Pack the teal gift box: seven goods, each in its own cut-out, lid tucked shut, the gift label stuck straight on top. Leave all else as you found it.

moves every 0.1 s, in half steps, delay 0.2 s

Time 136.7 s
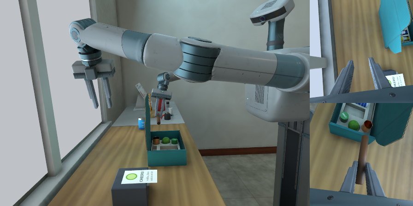C511 R503577532480588456403476495020e581510617 L449535423501593537600500498040e526497370

R515504358501500519500
R504510357501500519500
R495520357500500517500
R485528358500500517500e386526408 Le495500510
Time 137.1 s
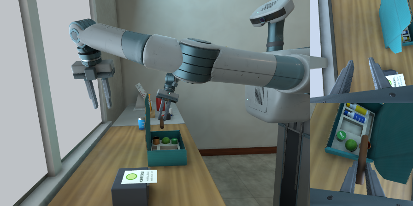C511 R506577510470586458406465495020e572509612 L449535423501593537600500498040e526497371

R477534364500502517500e387532399
R469540371500502517500
R464544381499502515500
R465540402500500513500
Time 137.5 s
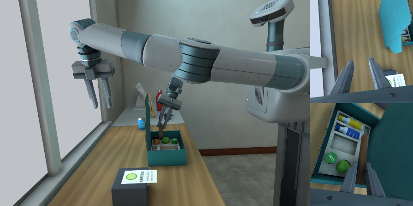C511 R503581488462583459410457495020e554512598 L449535423501593537600500498040e526497371

R469534428
R479520456500500506500
hold
hold
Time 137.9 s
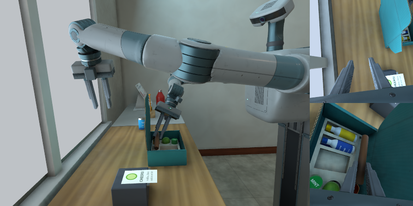C511 R497588472457581460413451495020e542519583 L449535423501593537600500498040e526497370

hold
hold
R502500499
R500504500
R500508500
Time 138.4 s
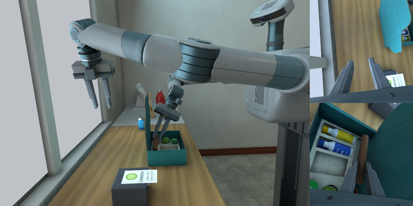C511 R497589471456580459413450496020e540521580 L449535423501593537600500498040e526497370

R498510501503500501500
R497512499
R497512499
R497514499503502501500
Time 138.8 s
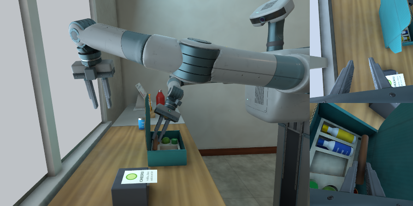C511 R496590471456580460413450495020e540522580 L449535423501593537600500498040e526497370

R497512499e495504491
R497512499
R499512498
R500514500
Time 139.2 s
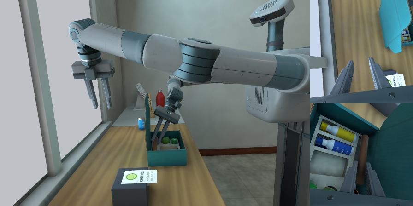C511 R495593470455581461414450495020e540523579 L449535423501593537600500498040e526497370

R500514500
R500514500
R500514500
R502514499
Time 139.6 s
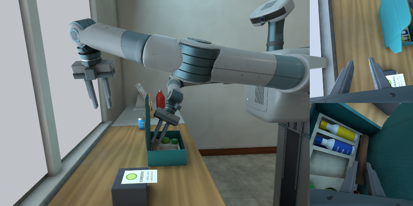C511 R495595470455581462414450495020e539524578 L449535423501593537600500498040e526497370

R502514499
R502512499
R503508501
R503504501502500499510
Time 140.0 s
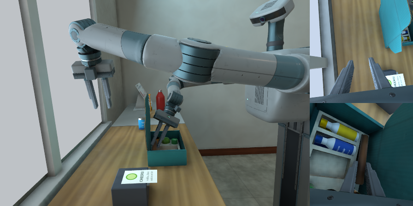C511 R495598470455581462414450495020e539526578 L449535423501593537600500498040e526497370

R504498500502500499508
R506498500
R500500500498500501500
R500500500498500501500
